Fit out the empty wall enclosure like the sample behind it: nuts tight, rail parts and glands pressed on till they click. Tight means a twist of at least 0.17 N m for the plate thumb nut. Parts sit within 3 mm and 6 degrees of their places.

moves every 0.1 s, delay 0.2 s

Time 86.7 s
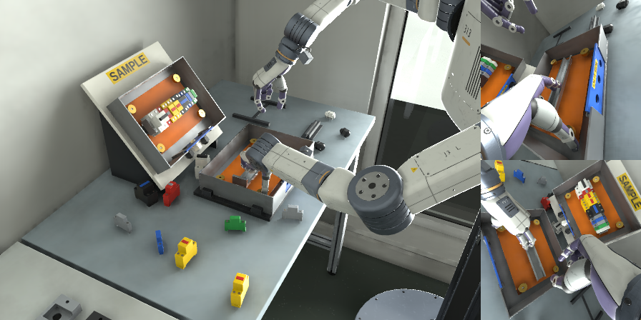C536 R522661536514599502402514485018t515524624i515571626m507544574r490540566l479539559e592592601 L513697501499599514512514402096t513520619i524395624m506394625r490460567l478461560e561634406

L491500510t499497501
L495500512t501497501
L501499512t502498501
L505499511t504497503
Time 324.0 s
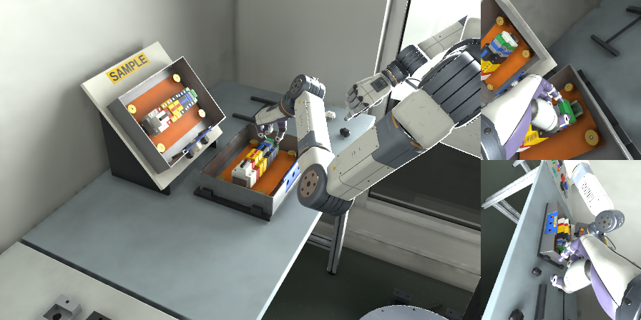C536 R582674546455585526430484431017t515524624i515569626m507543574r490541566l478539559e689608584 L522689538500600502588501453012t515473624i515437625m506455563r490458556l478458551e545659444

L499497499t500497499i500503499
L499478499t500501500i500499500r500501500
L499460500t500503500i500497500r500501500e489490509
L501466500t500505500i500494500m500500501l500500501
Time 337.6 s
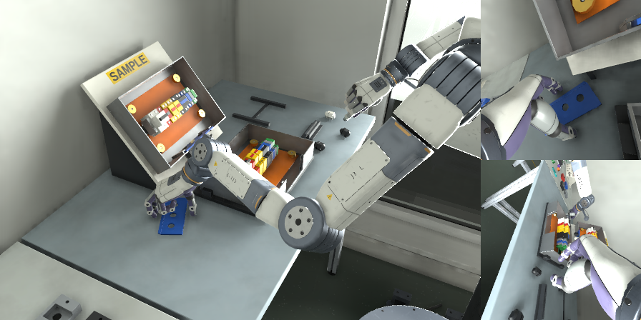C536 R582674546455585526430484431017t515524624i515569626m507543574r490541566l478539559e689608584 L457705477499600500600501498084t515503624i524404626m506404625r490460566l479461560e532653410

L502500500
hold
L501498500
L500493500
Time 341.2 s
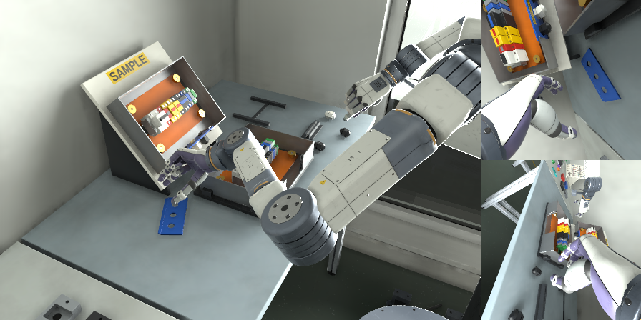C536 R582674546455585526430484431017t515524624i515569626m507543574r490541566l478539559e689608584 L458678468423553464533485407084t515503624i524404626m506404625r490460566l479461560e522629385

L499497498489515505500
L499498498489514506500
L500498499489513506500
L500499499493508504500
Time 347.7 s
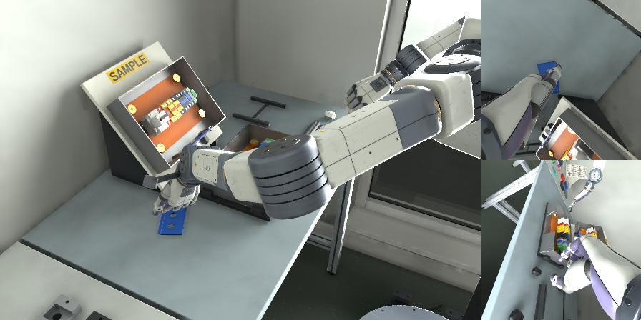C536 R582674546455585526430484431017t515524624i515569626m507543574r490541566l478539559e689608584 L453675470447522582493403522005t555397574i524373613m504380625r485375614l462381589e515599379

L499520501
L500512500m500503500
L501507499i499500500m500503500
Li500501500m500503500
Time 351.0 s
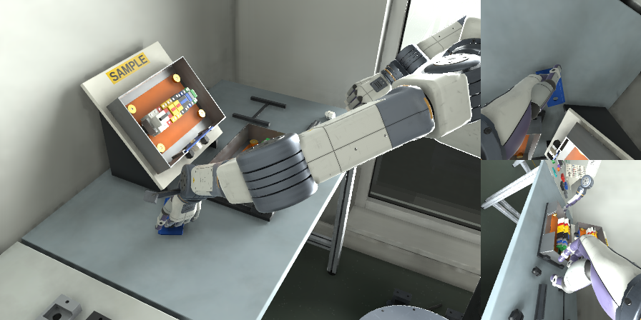C536 R582674546455585526430484431017t515524624i515569626m507543574r490541566l478539559e689608584 L453687473451524584494403525000t555396574i523373613m504390625r488375614l462381589e512603385

L501503501i501497498r494495497
L501494501i502497498r494496498
L501485500501499499500i503497498r496497498
L497484497501493497500i502498498r501500500
L496489495501487494500i499500500r504503502
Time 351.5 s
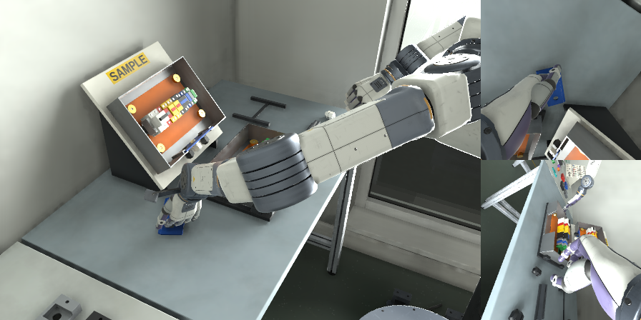C536 R582674546455585526430484431017t515524624i515569626m507543574r490541566l478539559e689608584 L453686473451525584494403525001t555396574i524371612m504390625r482373612l462381589e512602385

L496494494502484493500i499499499
L495496493502483492500r502502501
L495497492501482492500i500499499
L495497492501482492500i500498498
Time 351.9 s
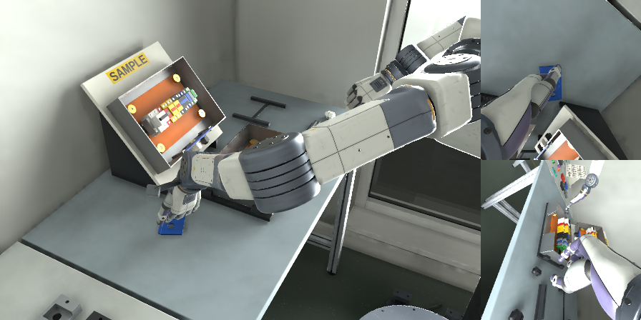C536 R582674546455585526430484431017t515524624i515569626m507543574r490541566l478539559e689608584 L451681471438528574481404521001t555396574i524371612m504390625r485374614l462381589e513601383

L496497492502482492500
L496497492502482492500i500497498
L497497492501483492500
L497498491501483492500
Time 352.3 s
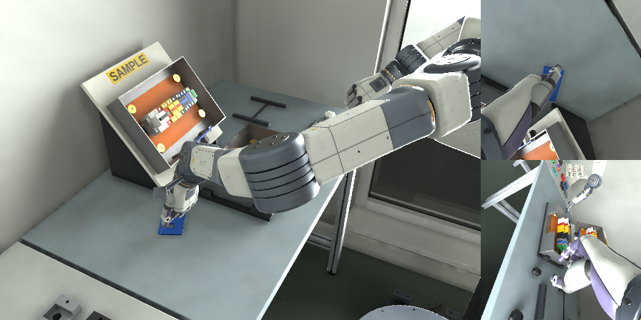C536 R582674546455585526430484431017t515524624i515569626m507543574r490541566l478539559e689608584 L449680466425535556465407511000t555397574i524373613m504390625r485375614l462381589e513601383

L497498491501482492500i499500500
L498499491501482492500i500501500
L498499491502483492500
L499499491502483492500i500501501
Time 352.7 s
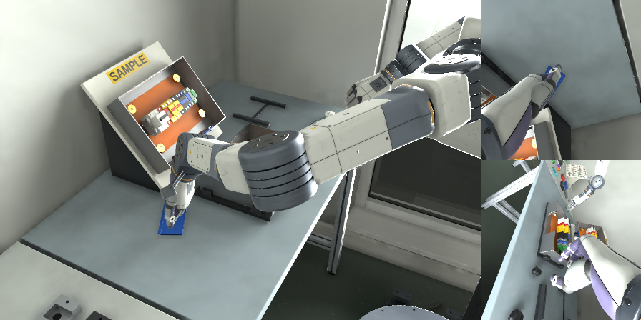C536 R582674546455585526430484431017t515524624i515569626m507543574r490541566l478539559e689608584 L447679462418544536453412500001t555396574i524370611m504390625r485375614l462381589e512601385

L500499491501482492500i500502502
L500500491501482492500i500501501
L500500490502482492500
L500500490502483492500e498497503
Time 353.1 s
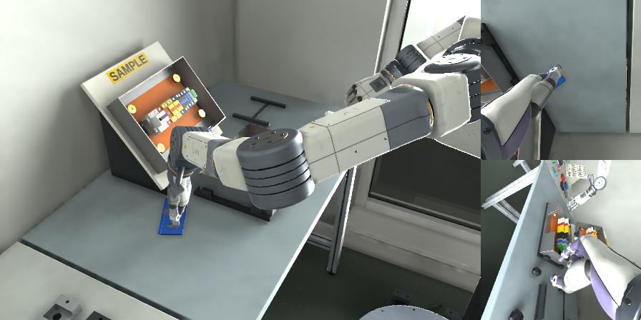C536 R582674546455585526430484431017t515524624i515569626m507543574r490541566l478539559e689608584 L447679457417553516445418484000t555396574i524372613m504390625r485375614l462381589e511601386

L501501491501483492500e497496505
L502501491501483492500
L503501492501483492500
L502501492501483492500
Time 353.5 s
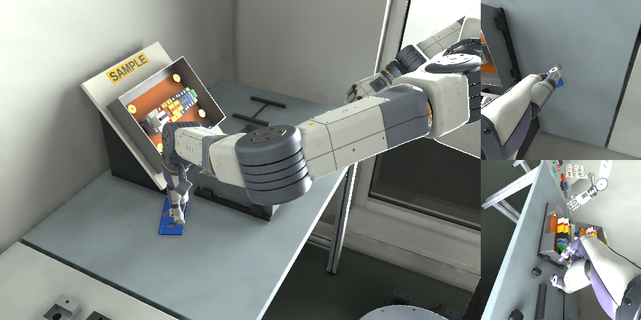C536 R582674546455585526430484431017t515524624i515569626m507543574r490541566l478539559e689608584 L447680453421561499442424470000t555397574i524372612m504390625r485375614l462381589e511600387

L502501495501489495500
L501501497500495498500
hold
hold
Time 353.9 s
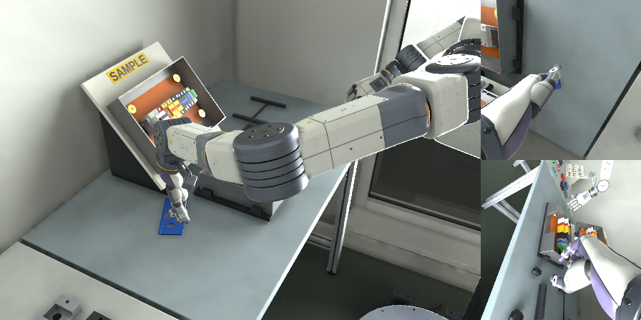C536 R582674546455585526430484431017t515524624i515569626m507543574r490541566l478539559e689608584 L449681449430569483443431456000t555396574i524372612m504390625r485375614l462381589e510600388

L501501497501494497500
L503502494501486493500
L504502493501483492500
L505502493502483492500
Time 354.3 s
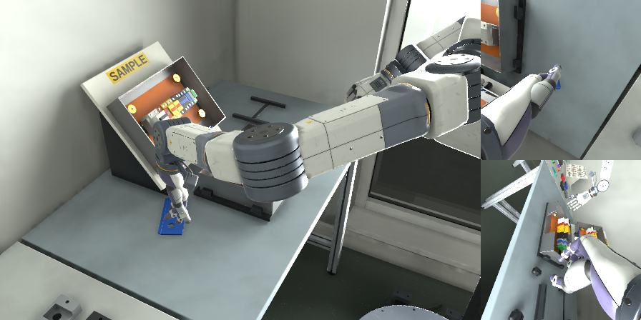C536 R582674546455585526430484431017t515524624i515569626m507543574r490541566l478539559e689608584 L449681448432571480443432453000t555396574i524372612m504390625r485375614l462381589e510600388

L505502493502482492500
L506502494501482492500
L506503495501482492500
L506503495501482492500
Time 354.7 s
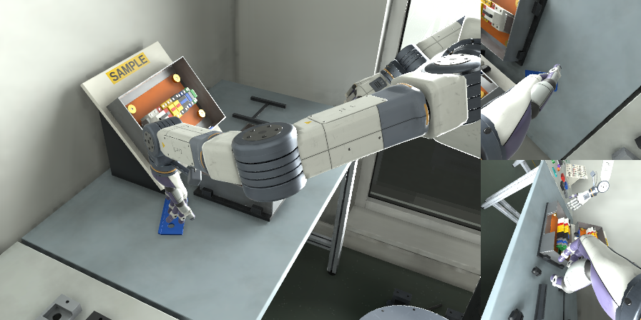C536 R582674546455585526430484431017t515524624i515569626m507543574r490541566l478539559e689608584 L452682445448579466449440438000t555396574i524372612m504390625r485375614l462381589e510601390

L506503495501483492500
L507503495502483492500
L508504496502482492500
L507503496501482492500
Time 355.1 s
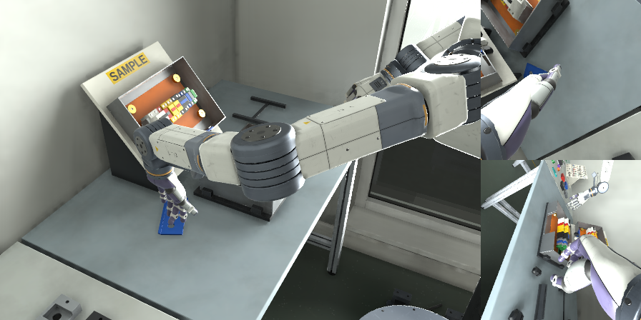C536 R582674546455585526430484431017t515524624i515569626m507543574r490541566l478539559e689608584 L455683442468584456460446426000t555396574i524372612m504390625r485375614l462381589e509602391

L508503498501483492500
L508503498501483492500
L508504499501483492500e500499501
L508503499502482492500
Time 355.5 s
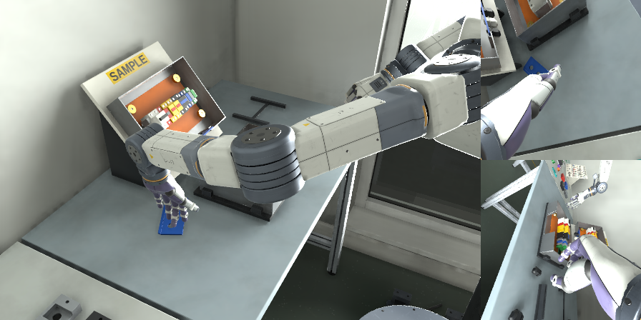C536 R582674546455585526430484431017t515524624i515569626m507543574r490541566l478539559e689608584 L460685440493588453477452415000t555396574i524372612m504390625r485375614l462381589e509603391

L508503500502482492500
L508503499501482492500
L508503501501483492500
L508503502502483492500
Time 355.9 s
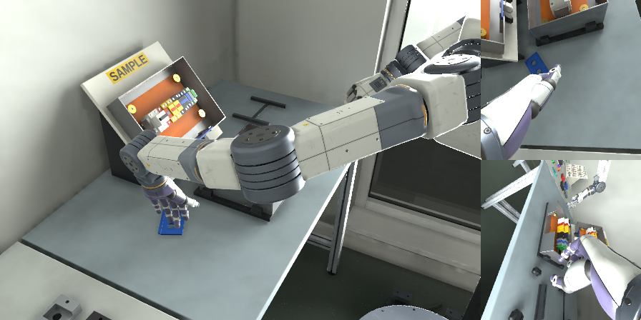C536 R582674546455585526430484431017t515524624i515569626m507543574r490541566l478539559e689608584 L464686440515588455494456410000t555396574i524372612m504390625r485375614l462381589e509604391

L508503502502482492500
L508503502501482492500
L508502503501482492500
L507502503502484492500
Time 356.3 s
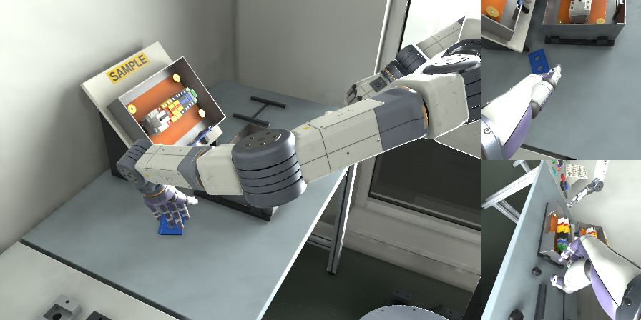C536 R582674546455585526430484431017t515524624i515569626m507543574r490541566l478539559e689608584 L468687441536586464513457411000t555396574i524372612m504390625r485375614l462381589e510605390

L504501502501490495500
hold
hold
hold
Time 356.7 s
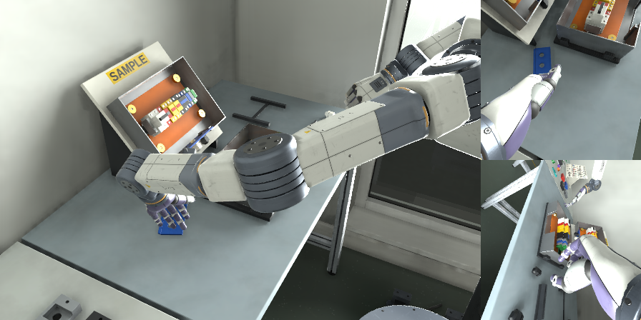C536 R582674546455585526430484431017t515524624i515569626m507543574r490541566l478539559e689608584 L471688443550583473525457414000t555396574i524372612m504390625r485375614l462381589e511606389

Li501497498m500492498r499493495
hold
Li501497498m500492497r499493495
Li501497498m500492497r499493495
Lm500492497r499493495
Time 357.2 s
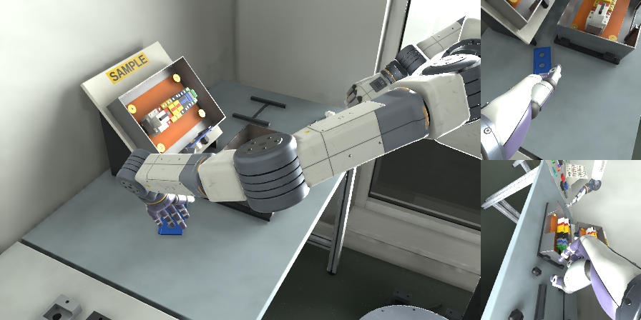C536 R582674546455585526430484431017t515524624i515569626m507543574r490541566l478539559e689608584 L471688443549583473525457413005t555396574i525369610m504383623r484369609l462381589e511606389

Li500497498m500492497r499494494
Li500497498m500492496r499494494
Li500497498m500492496r499494494
Lm500492496r499497497
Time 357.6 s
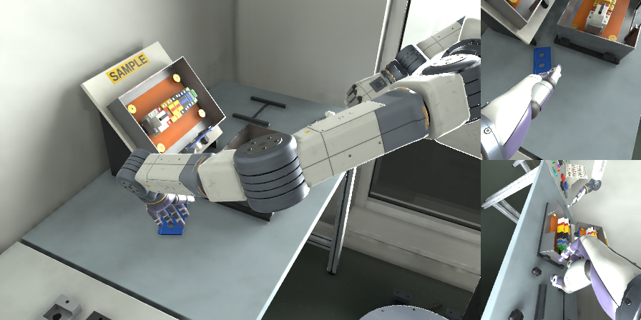C536 R582674546455585526430484431017t515524624i515569626m507543574r490541566l478539559e689608584 L471688443549583473525457413011t555396574i526367608m504374620r483361604l462381589e511606389

Li500497497m500493495r500498498
Lm500493495
Lm500494496
L500501500i500497497
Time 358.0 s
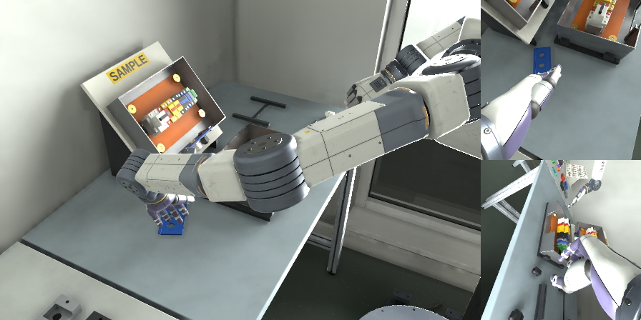C536 R582674546455585526430484431017t515524624i515569626m507543574r490541566l478539559e689608584 L471688443549583473525457413017t555396574i525365606m504364614r482356598l462381589e511606389

L500509500m500497498
L500516500m500497498
L501517500i501498497
L500513500i501498497m500498499
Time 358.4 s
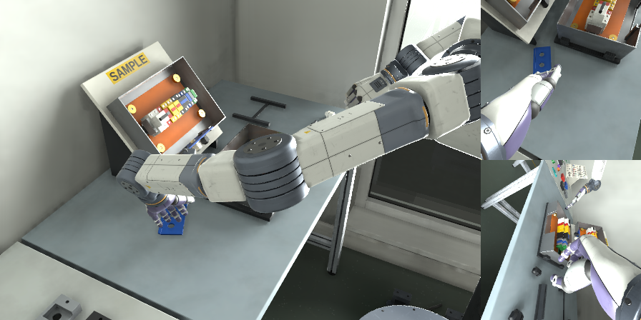C536 R582674546455585526430484431017t515524624i515569626m507543574r490541566l478539559e689608584 L471689442549583473525457413022t555396574i525362603m504357610r483355597l462381589e511606390

L500507500m500498499
L500502500i500497497m500498499
Li500497497m500498499
Lm500498498
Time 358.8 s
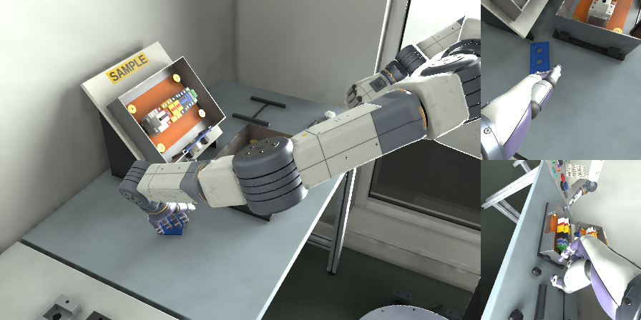C536 R582674546455585526430484431017t515524624i515569626m507543574r490541566l478539559e689608584 L471695443550583473525457413023t555396574i526362604m504354608r483355597l462381589e510609392

Li500498497m500497498
L499502499
L498505499500501500500i500498497m500498498
L499506500500502500500i500497497m500497497
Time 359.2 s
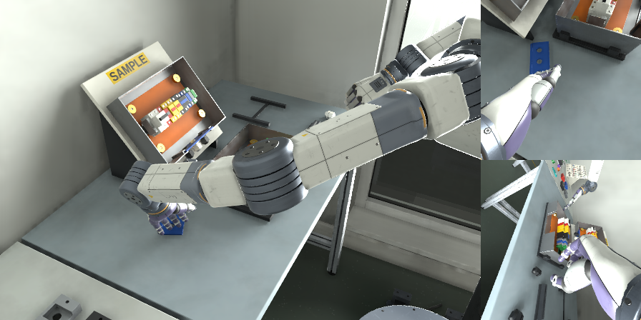C536 R582674546455585526430484431017t515524624i515569626m507543574r490541566l478539559e689608584 L471695442549583473525457413026t555396574i526360601m504350605r483355597l462381589e510609392

L499506500i500497497
L499506499
L500506500e499500504
L500500500r498500500
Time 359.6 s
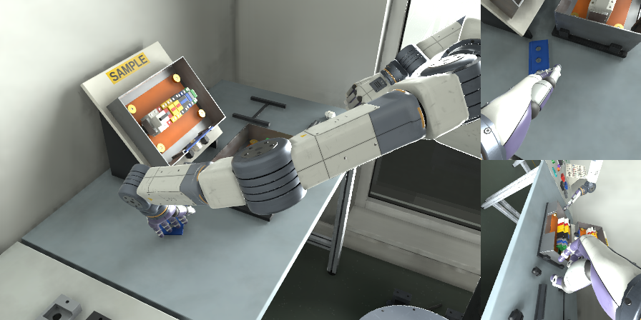C536 R582674546455585526430484431017t515524624i515569626m507543574r490541566l478539559e689608584 L471697442549583472524457413029t555396574i526358599m505347602r483355597l462381589e510610393

Lm498500500r497500499
Lm498500500r496499498
L500500500m499500500r499500500
Lr500501502
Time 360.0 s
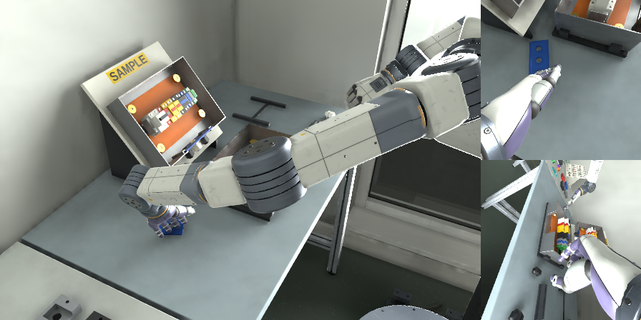C536 R582674546455585526430484431017t515524624i515569626m507543574r490541566l478539559e689608584 L471697442549583472524457413029t555396574i526358599m504347602r481354596l462381589e510610394

Lr502503504
L500501500r503503504
L500503500m500501501r503501501
L501504500m501501501r502499498
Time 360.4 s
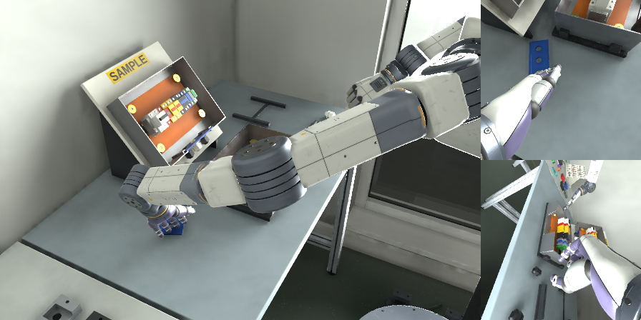C536 R582674546455585526430484431017t515524624i515569626m507543574r490541566l478539559e689607584 L471697442549583472524457413029t555396574i526358599m504346602r483355598l462381589e510610394

L503504501r501498497
L505503502499501499500m500501502r499498498
L506502502m499502503r497500499
L506502503499501499500m499504504r495502501
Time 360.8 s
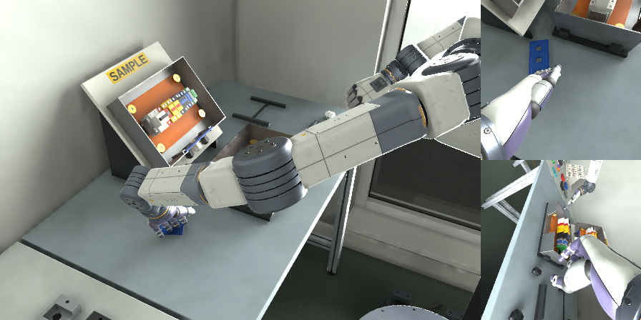C536 R582674546455585526430484431017t515524624i515569626m507543574r490541566l478539559e689607584 L471698442548583473524458413030t555396574i526358599m505346601r484354596l462381589e510610393

L505502504m499500499r494501501
L505502504m500499498r496503503
Lm501501501r499502503
L502503501m502502503r503503504
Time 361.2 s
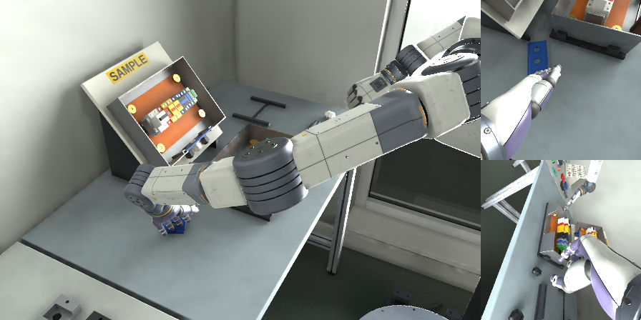C536 R582674546455585526430484431017t515524624i515569626m507543574r490541566l478539559e689607584 L473698444548584473524458412030t555396574i526358599m503346601r479354595l462381589e510610392

Lm501502502r506502503
Lm501501502r506504505
Lm499502502r506505505
L501502500m498502503r504505505
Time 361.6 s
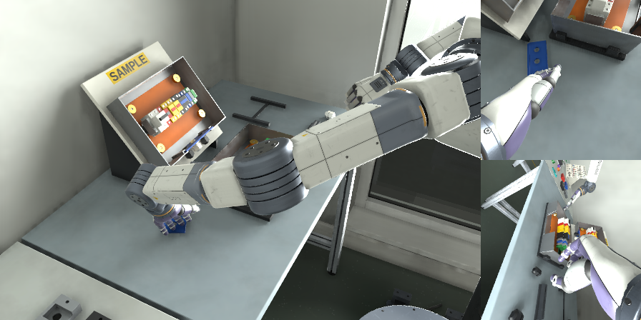C536 R582674546455585526430484431017t515524624i515569626m507543574r490541566l478539559e689607584 L473698444548584473524458412029t555396574i526358599m505346601r483354596l462381589e511609392

L501502500498501499500m497502502r500504504
L501502501497503501500m497501501r495502502
L501502501496504502500m497498497r494500500
L502502501r494499499
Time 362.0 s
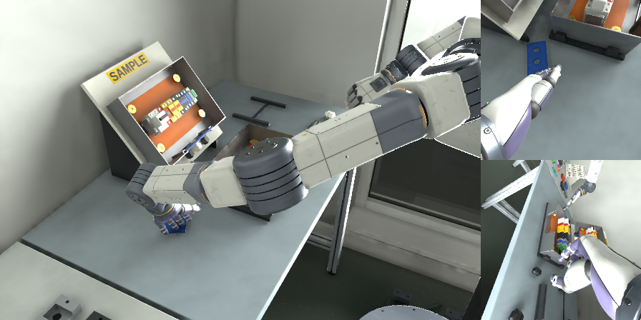C536 R582674546455585526430484431017t515524624i515569626m507543574r490541566l478539559e689607584 L473698445547584473524458412029t555396574i526358599m504347602r487357600l462381589e510610392

L502503501497502500500m500498497r494499498
L501503501498501499500m502499499r494498498
Lm504501501r495499499
Lm506504504
